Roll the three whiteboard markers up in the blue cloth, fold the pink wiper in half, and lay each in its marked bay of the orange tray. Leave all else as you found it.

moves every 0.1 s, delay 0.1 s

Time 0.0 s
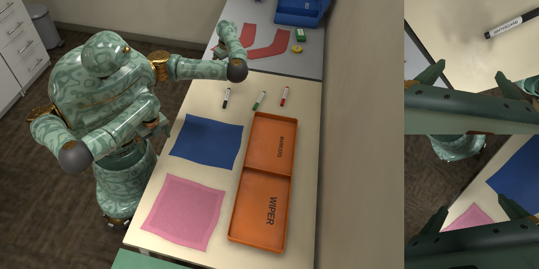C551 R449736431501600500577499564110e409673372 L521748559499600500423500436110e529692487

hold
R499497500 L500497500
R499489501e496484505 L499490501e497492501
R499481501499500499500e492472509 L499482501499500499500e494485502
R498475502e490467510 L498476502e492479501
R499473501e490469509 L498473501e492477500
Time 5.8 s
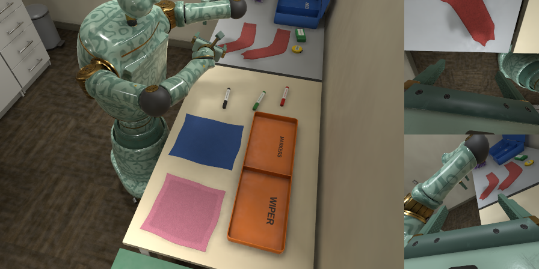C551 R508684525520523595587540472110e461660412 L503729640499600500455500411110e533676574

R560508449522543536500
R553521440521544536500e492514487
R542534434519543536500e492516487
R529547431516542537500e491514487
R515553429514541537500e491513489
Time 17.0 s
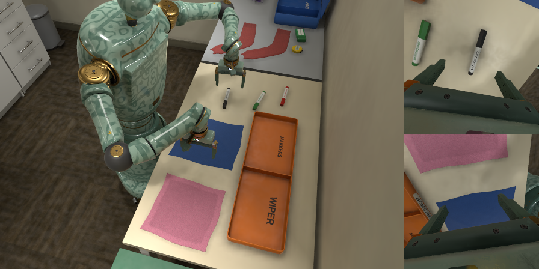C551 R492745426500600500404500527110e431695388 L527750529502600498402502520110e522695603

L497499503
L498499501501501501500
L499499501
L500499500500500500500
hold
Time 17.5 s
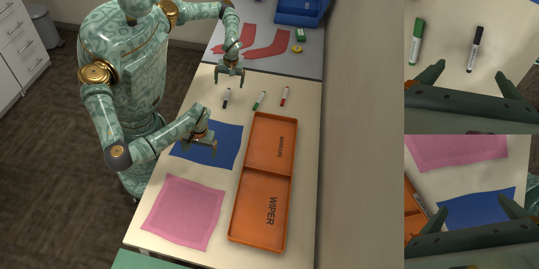C551 R492745426500600500404500527110e431695388 L527750530500600500402500522110e523695602

hold
L499505499500500500460
L498512498500501500460
L496522495500501500460
L495531492500501500477
L496532493
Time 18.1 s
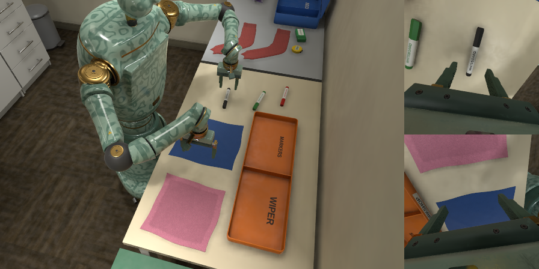C551 R492745426500600500404500527110e431695388 L526756529500600500403500522062e522698601

L498527496
L498520499
L499515500499500499500
L500510500
L500505500
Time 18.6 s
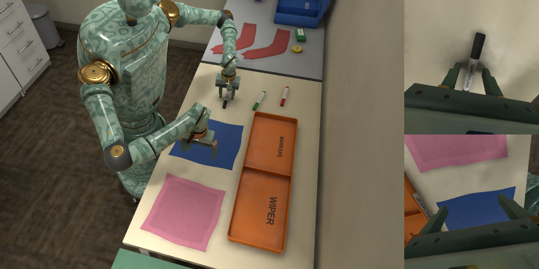C551 R492745426500600500404500527110e432695388 L525769527500600500403500523048e521706599

L500503500
hold
hold
L500501500500500501460
L500499500500500501460
L499498500500500500460
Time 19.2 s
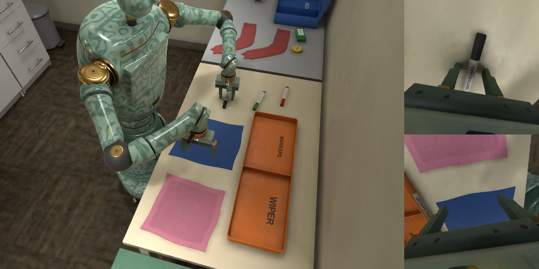C551 R492745426500600500404500527110e431695388 L525770527500600500403500523047e521706599

L499498500500500500482
hold
hold
hold
hold
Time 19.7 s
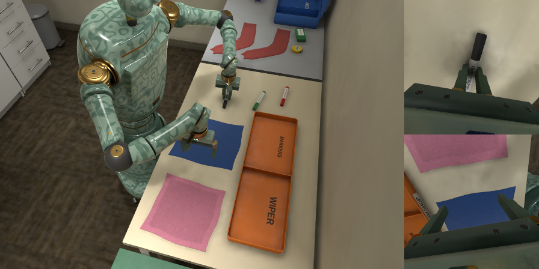C551 R492745426500600500404500527110e431695388 L525769527500600500403500523018e521706598

hold
hold
L499499501
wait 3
L500491500
L499481498
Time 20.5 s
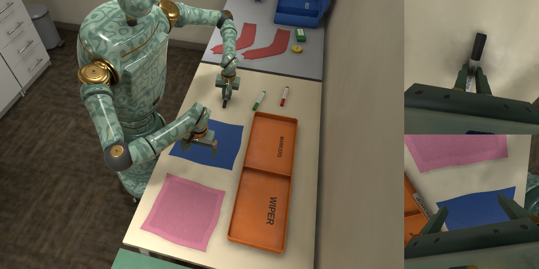C551 R492745426500600500404500527110e431695388 L525769527500600500403500523018e521706599

L495472488
L490469476500501500500
L485479461
L481493451
L480500447500501500500e508509443
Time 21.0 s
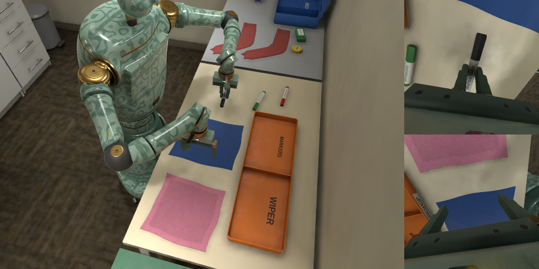C551 R492745426500600500404500527110e432695388 L520757514500600500403500524018e527701589

L480500447e504509443
L479500447499501500500
L479501446499502500500
L480500446
L480501447499501500500
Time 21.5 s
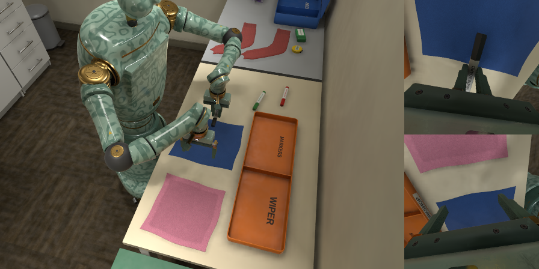C551 R492745426500600500404500527110e432695388 L510757484500600500404500526018e529704557

L481505449499501500500
L483510454499501500500e478510457
L489518471
L495524488
L499522497
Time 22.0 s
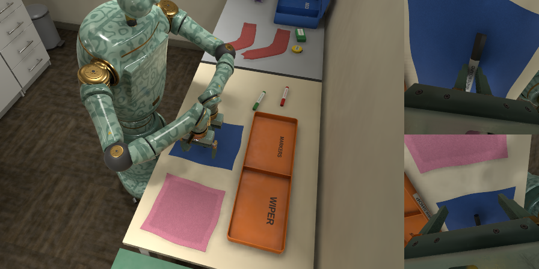C551 R492745426500600500404500527110e431695388 L502763462500600501404500528018e520707532

L500515500
L500507501
hold
hold
hold
L499499500500500500510
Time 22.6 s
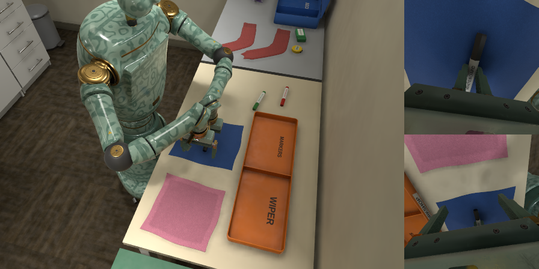C551 R492745426500600500404500527110e431695388 L502769462500600500404500528018e518711532

L500499500500500500506
L500500501
hold
L499495500
L499485500
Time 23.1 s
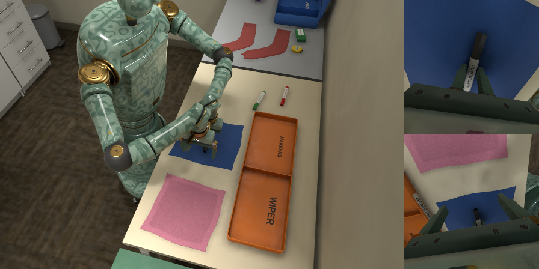C551 R492745426500600500404500527110e431695388 L502769462500600500404500528024e518712533

L505476505500501500500
L516471515500502500500
L527476525500502500500
L536489534500503500500
L540499538500504500500e513503542
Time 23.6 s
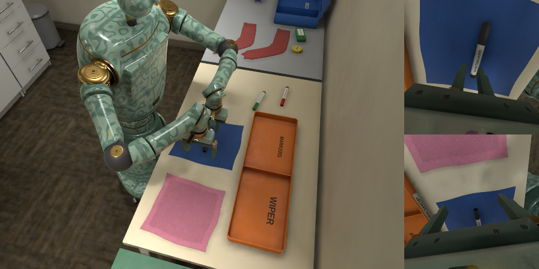C551 R492745426500600500404500527110e431695388 L509758468501600499404501529024e524704539

L541501539500504500500e509505543
L542501539501504500500
L542502539501504500500
L541502539500504500500
L542501539500504500500
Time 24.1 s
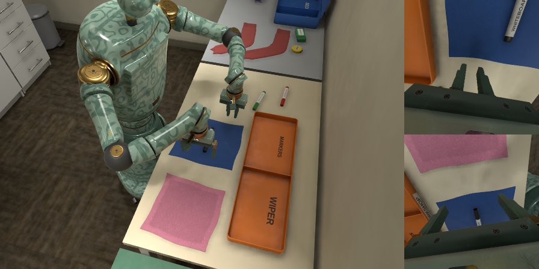C551 R492745426500600500404500527110e431695388 L531758489500600500407500537024e529705562

L541501539500503500500
L541502539500503499500
L541501539500504499500
L540501538500504499500
L534501532500503499500
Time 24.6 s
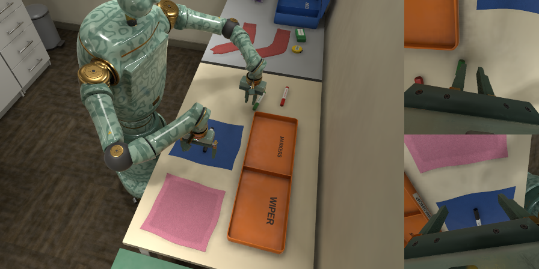C551 R492745426500600500404500527110e431695388 L553759511500600499410500543024e528704579

L525501523500502500500
L514500514
L505499505
hold
hold
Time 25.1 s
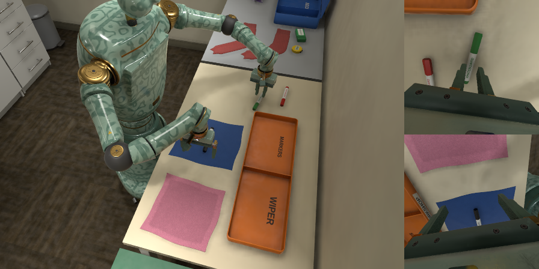C551 R492745426500600500404500527110e431695388 L565759522499600499411500546024e527704584

L499500500
hold
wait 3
L499506500500501499524
L499512499500502499500
L500518499
